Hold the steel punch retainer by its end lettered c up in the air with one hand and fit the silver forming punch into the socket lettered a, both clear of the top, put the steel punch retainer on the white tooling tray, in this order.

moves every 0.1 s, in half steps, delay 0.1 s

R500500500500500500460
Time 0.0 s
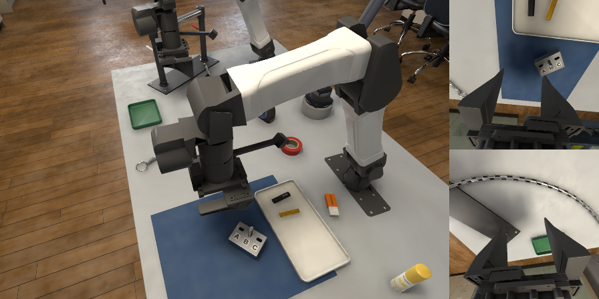C548 R469615448503600501530500405075 L506617324501600501530501405075

R503496489495496504460 L501502498502494499500
R509492473488490510461 L505504496504484499500
R515486456480484516500 L509508493508472498500
R521482444474480520500 L511508488509464495500
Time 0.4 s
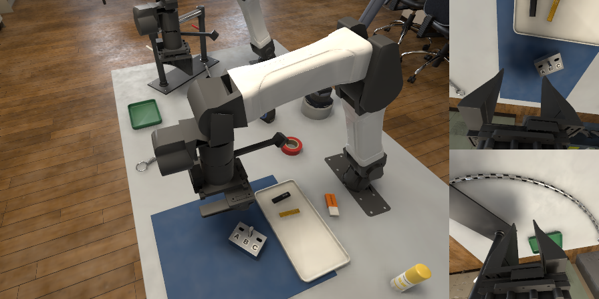C548 R469615444499600497534497406034 L506617323501600502536502407075

R524478437471478523500 L509506487510460497500
R525480435469476523500 L507504488508458500500
R527482434469476523500 L507504488508458500500
R529484435469476521500 L509504489508458500500
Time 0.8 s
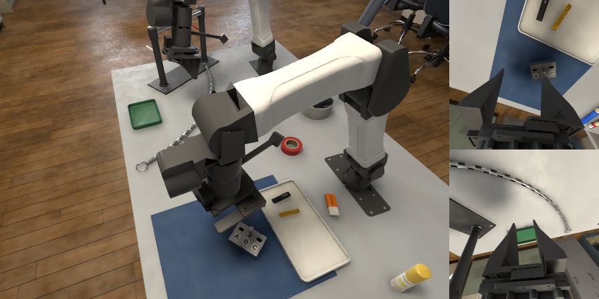C548 R474612432487596477548486413034 L507618321500600508559506420075

R529484435469476521500 L507500490509458502500
R528482438471476523500 L507498488509460502500
R527482436471474523500 L507496488509458502500
R529482435469474523500 L507496488509458502500
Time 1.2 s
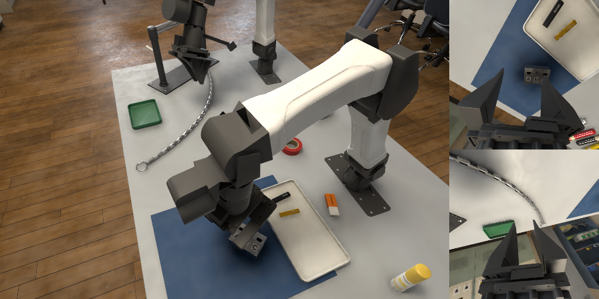C548 R479609420479587456563478425034 L509619318499599513578509439075

R529482433469476523500 L507498488509458502500
R529480435469476523500 L507498488509460502500
R529478433469474523500 L507498488509458502500
R529478435471474521500 L507498488507458502500
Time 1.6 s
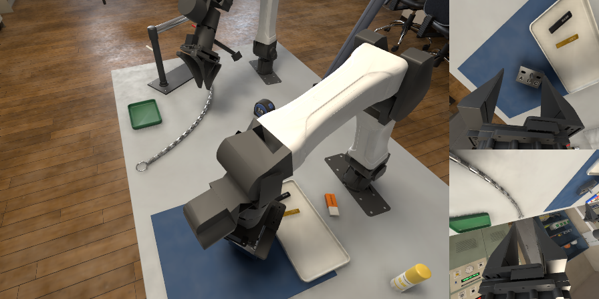C548 R483606407475573436577475441034 L510620316496598518592511463075

R529478433469476521500 L506498486507458502500
R531480435469476523500 L506498486509458502500
R532486437471476523500 L506498486509458502500
R532494437473474520500 L507498488509458502500
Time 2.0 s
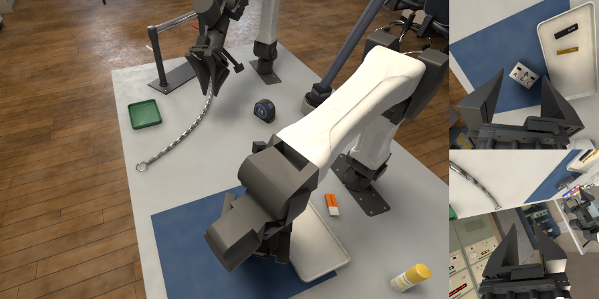C548 R488603394477556420588477459034 L512620313491597522599512490075

R532496437473474520500 L507498488509460502500
R534496436473476520500 L507498488509460502500
R534496438473476522500 L507498488507458502500
R535498440473476522500 L507498488507458502500
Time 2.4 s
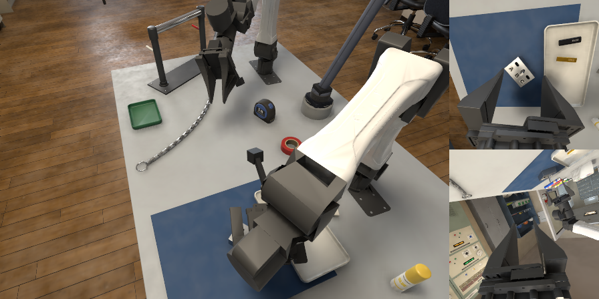C548 R494600382484535408596484477034 L513621310485596524598511517075

R534498438473476520500 L507496488509458502500
R536496438474476520500 L506498486509458502500
R530492446476478519500 L506498486509458502500
R521490457480482516500 L507498488509458502500
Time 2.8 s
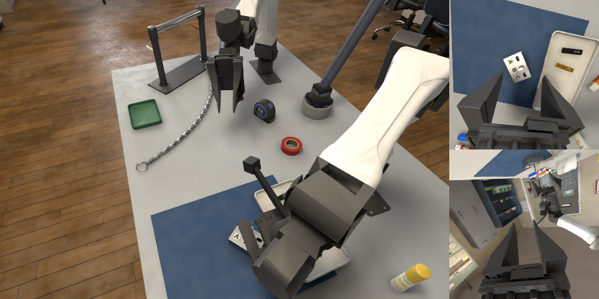C548 R500598370494516401600495493034 L515622308479595524589508544075

R513494471486488510500 L507498488509458502500
L506498486507460502500
R504498493 L506498486507460502500
L506498486509458502500
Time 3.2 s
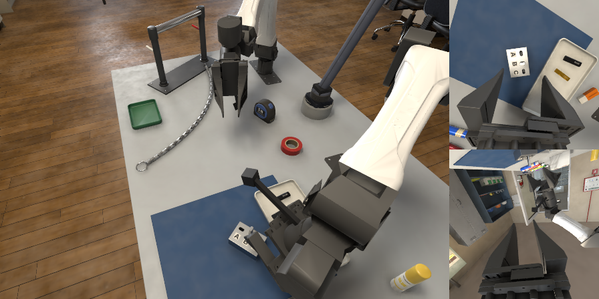C548 R502597366499509400600500499034 L516622305473594523574505567075

L507500488509462502500
L505498488506470500500
L502498493502482501500
L501496498501490502500
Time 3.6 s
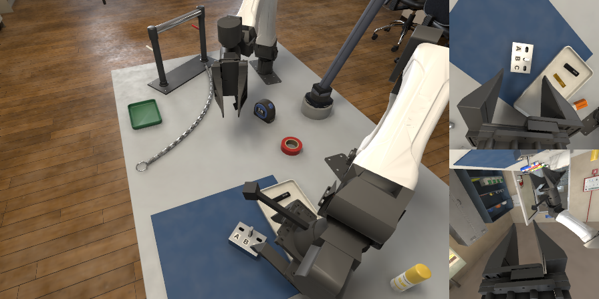C548 R502597366499509400600500499034 L517623303470593521558501582075

hold
hold
L498498501
L497516503500496500500
L493538506501494498500
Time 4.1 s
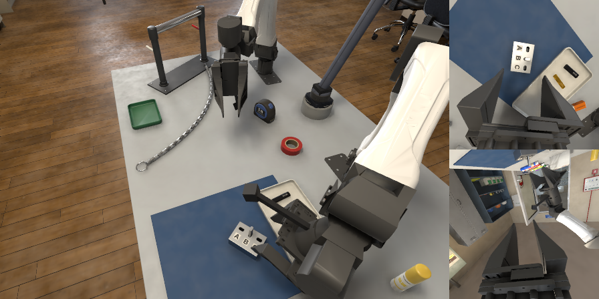C548 R502597366499509400600500499034 L517623303469593520556500583075

L490558507500494494500
L486570508500496492500
L490566509500496494500
L498556507
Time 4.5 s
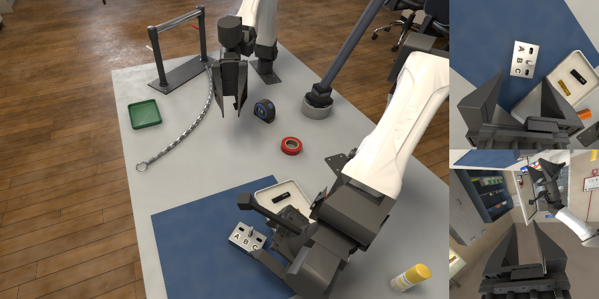C548 R502597366499509400600500499034 L515632303470594519553500585075

L499542504
L499534504
L501526504
L503520503
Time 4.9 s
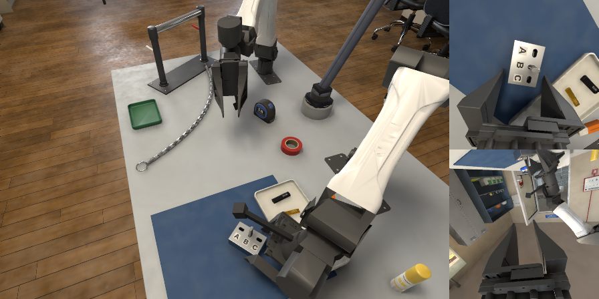C548 R502597366499509400600500499034 L514639304471594518552500585075

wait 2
L503510503
hold
L503510503501500498460
L503510503501500498460
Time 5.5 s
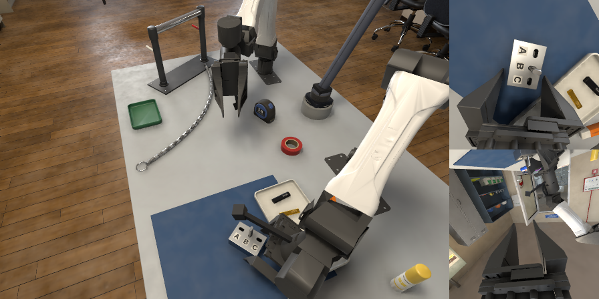C548 R502597366499509400600500499034 L514641304471594518552500585075

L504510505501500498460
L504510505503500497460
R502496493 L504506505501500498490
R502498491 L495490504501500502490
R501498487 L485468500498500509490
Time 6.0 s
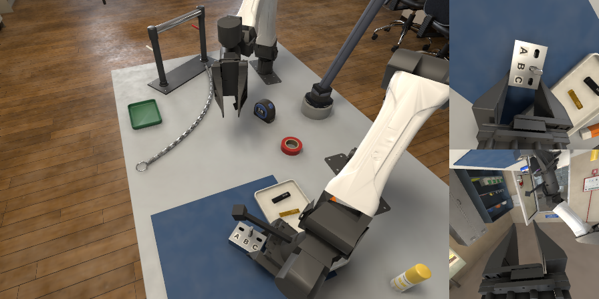C548 R502597366499509400600500499034 L514641304470594518552500585050

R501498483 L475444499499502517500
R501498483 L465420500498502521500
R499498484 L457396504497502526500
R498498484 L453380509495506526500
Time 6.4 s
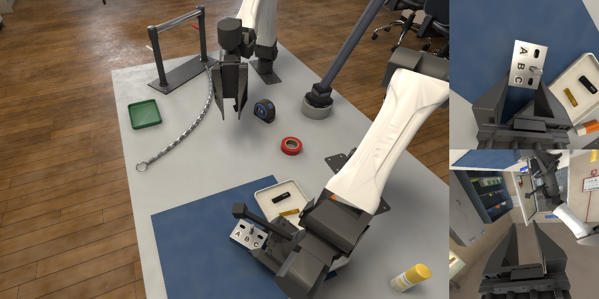C548 R502598364500509400600499500034 L514638305471594520552498585050

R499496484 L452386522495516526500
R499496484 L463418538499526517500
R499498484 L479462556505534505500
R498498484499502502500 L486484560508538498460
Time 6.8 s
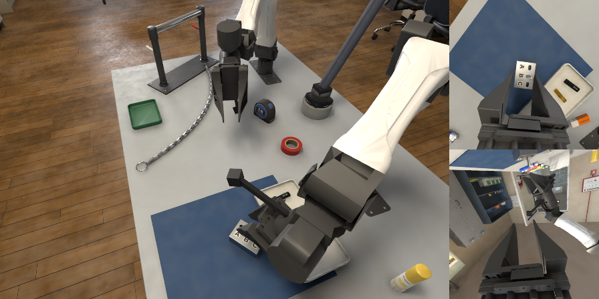C548 R502598363500509400600500500034 L507621309463591521562507579040

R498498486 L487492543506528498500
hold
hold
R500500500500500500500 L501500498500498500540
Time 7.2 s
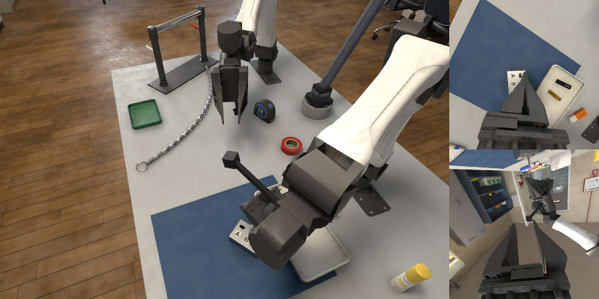C548 R502598361499508400600500499034 L506620316468590528572504569000

R500496500 L511502487498492499540
R501494498498500501500 L520506476497486497540
R499492498 L531508462495480495540
R499492498 L537510456494476493531
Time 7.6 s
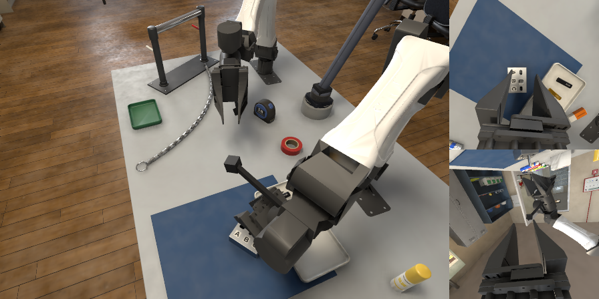C548 R501598361499508400600500499034 L508621313468591526568503573055

L535516457494476493500
L529526463496478493500
L518546476498486492500
L507564488500492494500
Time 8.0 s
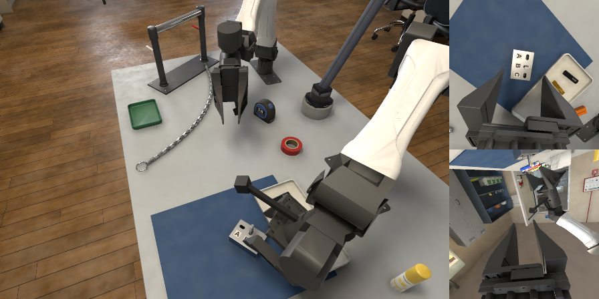C548 R501598361499508400600500499034 L514625306469593519557503582075

L499572498
L498568501
L501556502
L501544504
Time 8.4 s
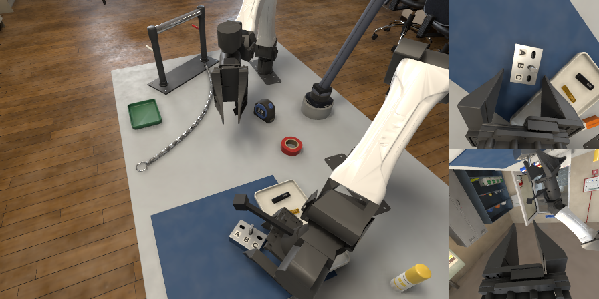C548 R501598361499508400600500499034 L514636305470594518556502583075

L503532503
L503524503
hold
hold
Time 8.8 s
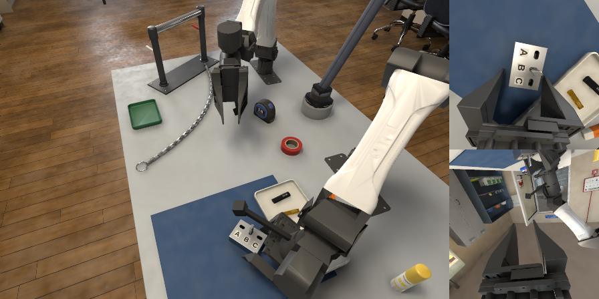C548 R501598361499508400600500499034 L513640305469593518556502583075

hold
L503512503501500498460
L503512503501500498460
L503512503501500498460
L499510498498500499460
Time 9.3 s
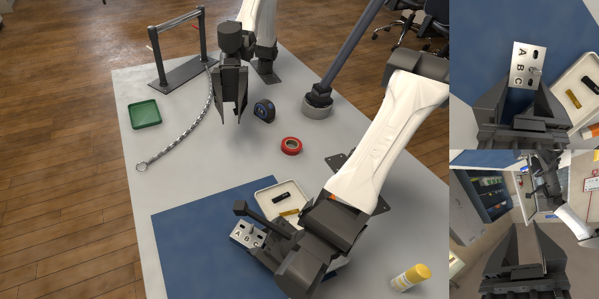C548 R501598361499508400600500499034 L514641305470593519555501583050

L499510498498500499490
L499510496498500499490
L499510498498500499490
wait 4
R499494496 L488486495498500507500
R501494496 L478460496498500513500
R502496493 L467430501499502519500
R500498492 L460402507498502523500
R499498490 L455386517497508526500
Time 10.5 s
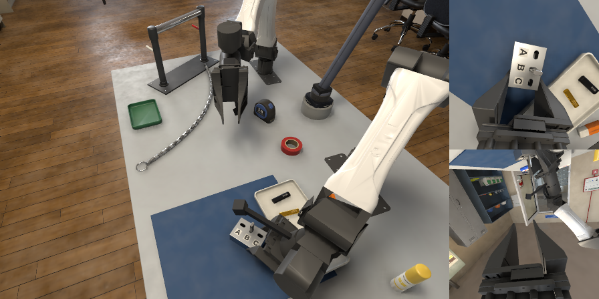C548 R502598361499508400600500499034 L514638306470593520555499583050

R499498488 L451382525498516528500
R500500485 L450400537501526525500
R501500487 L452418549504536522500
R501500487 L451426562508542521500
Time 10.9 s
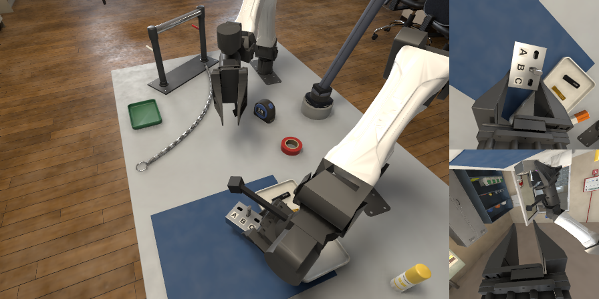C548 R501598360499508400600500499034 L511628311472593522564501577050

R499498488 L450430566510544520500
R498498486 L453434568510544520500
R499496488 L456434571511544518500
R501496487 L459434574513544517500
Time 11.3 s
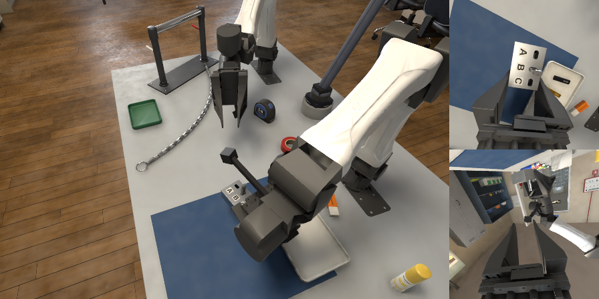C548 R501599359499509400600500499034 L507623321480593530583500556050

R501498487 L461436574513544517500
R500500485 L465436574513544515500
R499500488 L467436574514542513500
R499498488 L470436577516542512500
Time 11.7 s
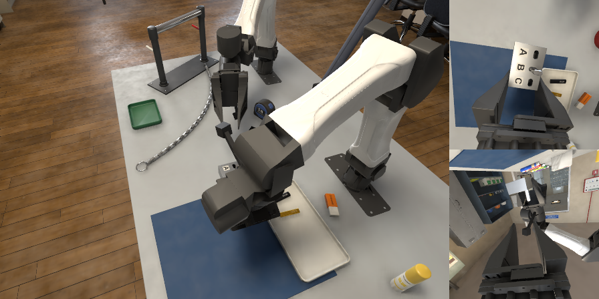C548 R501599358499509400600500499034 L503618332489593535596500529050

R499498488 L473438574515542510500
R501498487 L478442567515534508500
R501498489 L483446557515526508500
L489454543514514506500
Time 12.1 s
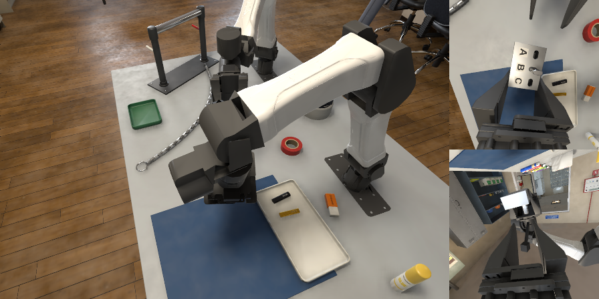C548 R501600357499509400600500499034 L499614341498592538600500504050

hold
hold
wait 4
R499498473495502505500
R498498457495502510500
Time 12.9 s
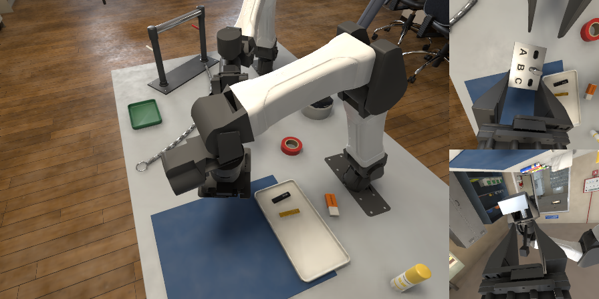C548 R501600357499509400600500499034 L498613343500592538600501499050

R500500448495500512500
R500498450496500509500
R499500452498500507500
R499506459499500504491
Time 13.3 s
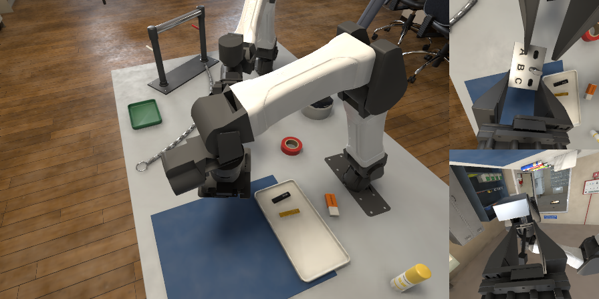C548 R501600349499506400600505499034 L498613343500592538600501499050

R499512469502500501500
R502514477
R502512485
hold
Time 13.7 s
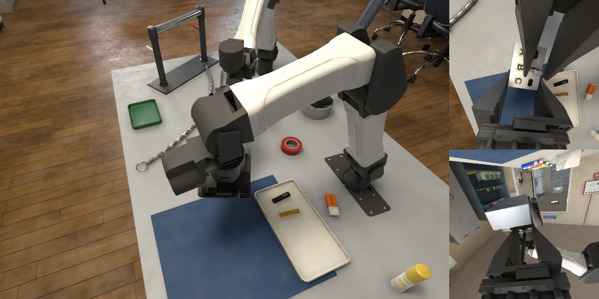C548 R501600343498506400600507499025 L498613343500592538600501499050

hold
hold
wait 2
R500508494502500499485
hold
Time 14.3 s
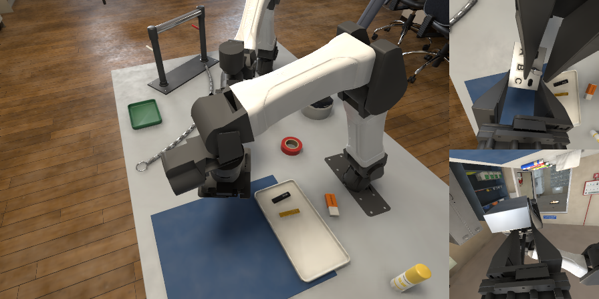C548 R501600343499506400600507499021 L498613343500592538600501499050

hold
R501506496502500499497
hold
R503508495
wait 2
R496472495496498501500
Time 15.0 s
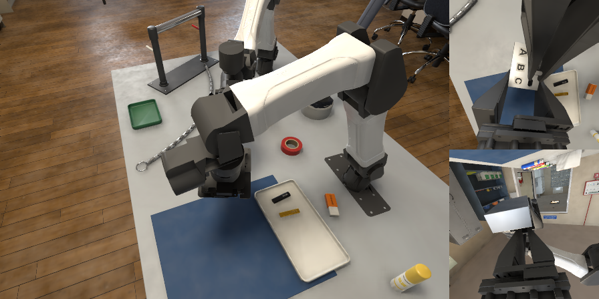C548 R501600343498506400600507499011 L498613343500592538600501499050

R495442495492498500500
R505430496485500500500
R510420499478504502500
R501406502476502509500
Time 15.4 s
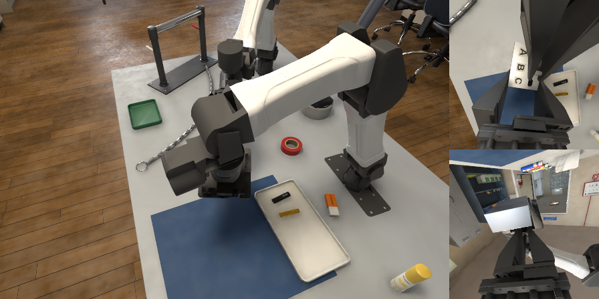C548 R501600342499507400600505499011 L499613343500592538600500499050

R494398502477496513500
R501400496481498512500
R505406490484502509500
R495420491485502504500
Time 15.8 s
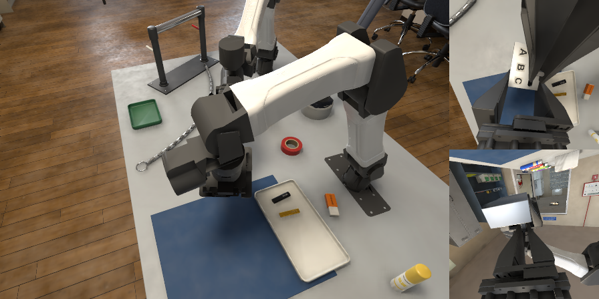C548 R502598343499508400600507499011 L499612344501592539600499499050

R490434493484498501500
R502428493478498504500
R509420495476500509500
R503420497
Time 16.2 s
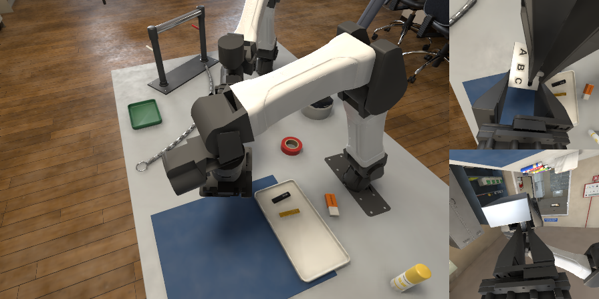C548 R501598343499510400600505499011 L499612344501592539600499499050

R504422499476500509500
hold
R506454498 L495464520
hold
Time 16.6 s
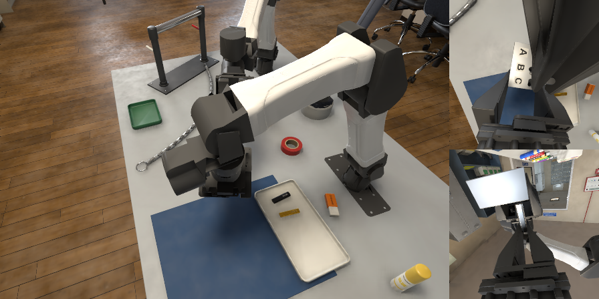C548 R501591343498502400600508498011 L499612343500592539600500499050

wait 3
R503474503494510502500 L495462520515492508500
R502476506494522500500 L495458520515486510500
R498482509495532497500 L498456523515480510500
R495488512497536497500 L501450525516476512500
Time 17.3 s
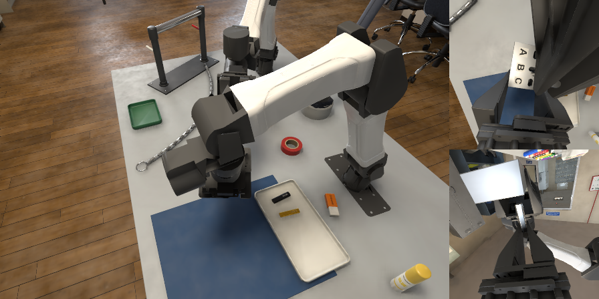C548 R501590343491502400599507491011 L498613343499592538600500502050

R493488512497540497500 L499444525518474513500
R493488512497540497500 L496442524519474515500
R494492508497542497500 L495446524519474515500
R494498508499540496500 L494450523518474513500
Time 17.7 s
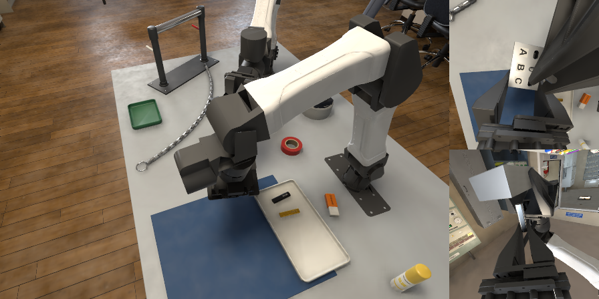C548 R499591344466503406594506466011 L499613343493592538599501517050

R495498505499540496500 L492452523518474513500
R495498504499542496500 L492450521517474516500
R495500504499542496500 L490448522518476518500
R495504505501542496500 L487448520516476520500
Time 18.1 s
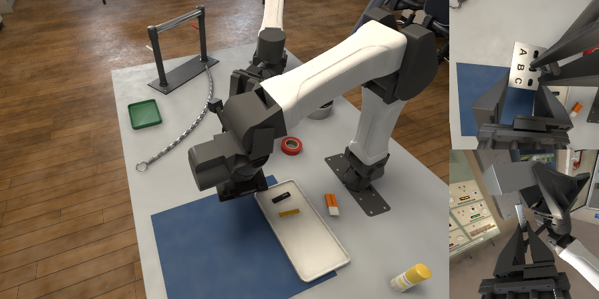C548 R498591347441504419581504441011 L499613343487592536594501533050

R496506507501540498500 L487450518516476520500
R498504507499540498500 L486450516516478520500
R497502505499534498500 L484450517516482518500
R499498502499524498500 L483448520514486521500
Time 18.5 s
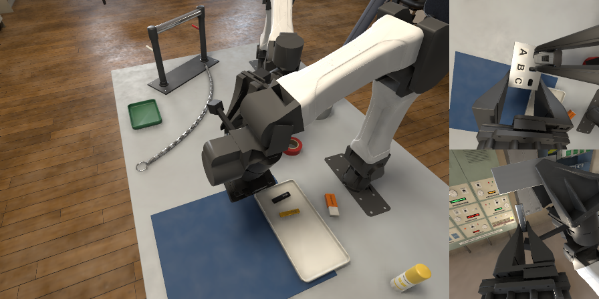C548 R496592349421506439562503421011 L500614342480592534588501547050

R500498500499514498500 L482448518
hold
L480448518
hold
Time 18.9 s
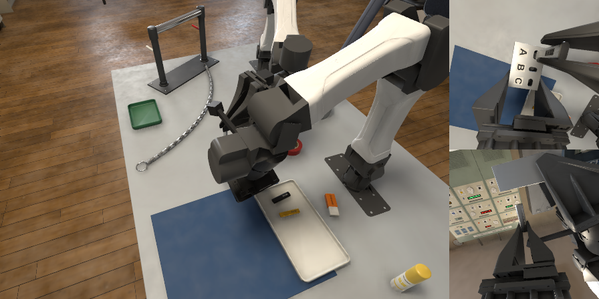C548 R496591350415507448552502415011 L500614342478592533585501553050

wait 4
R503510497
R504518499501502498500
R504524501503504497500
R502528501505504496500
R502526501
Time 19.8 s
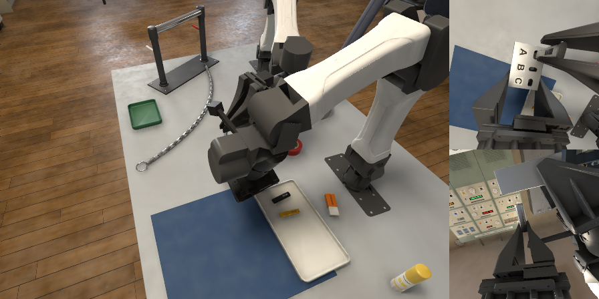C548 R496593350414508449551502414011 L500614343478592533585501553050

R502520499503502497500
hold
hold
hold
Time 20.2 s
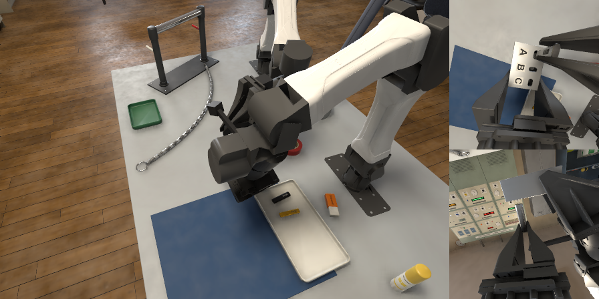C548 R496595351414510450550503414011 L500614343478592533585501553050

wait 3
R501508498500502500500
R499508498498504501500
R499512496
R500516494500502500500
R502518493502500499500
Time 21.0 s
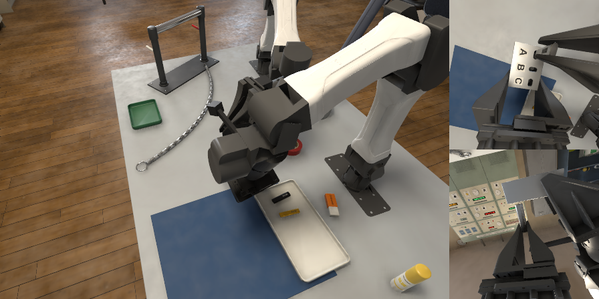C548 R496596351413510451549503413011 L500614343478592533585501553050

R500516494502500499500
R502512493
hold
R501512496
hold
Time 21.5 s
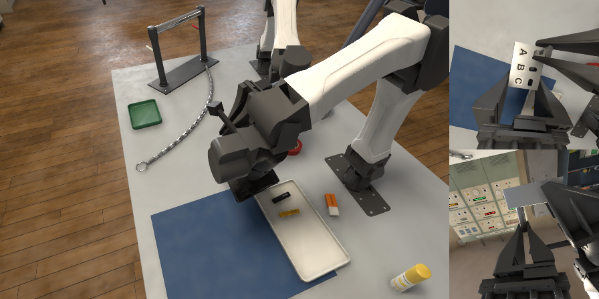C548 R496597350413510452549504413011 L500614343478592533585501553050

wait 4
R496514499505496495500
R495518504506494492500
R505532503507496490500
R511546501505502490500
R507546504505498495500
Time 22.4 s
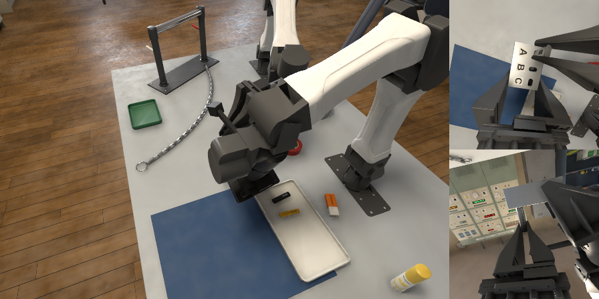C548 R496598350414513450551502414011 L501614342479592532585501553050

R510544505506492500500
R509556504513496502500
R505566503521502500500
R496550507518502497500
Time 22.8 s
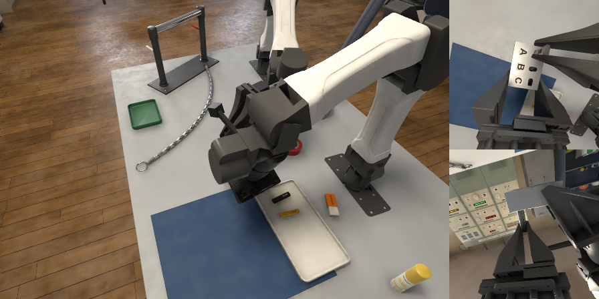C548 R496601350415512449551499414011 L501615342480593532585500553050

R491548511517496493500
R502558508517494495500
R509568508518496499500
R507570510
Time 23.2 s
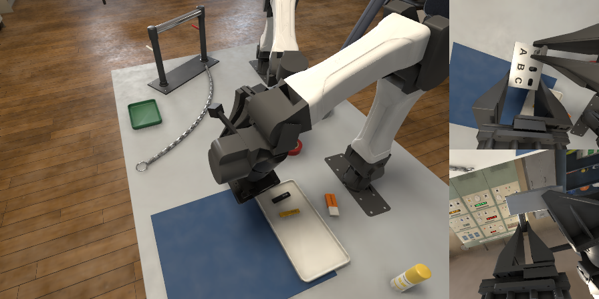C548 R496602350415513450550498414011 L501615342480593531585501553050

hold
hold
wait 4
R499520504509500502500
R496492501501500502523
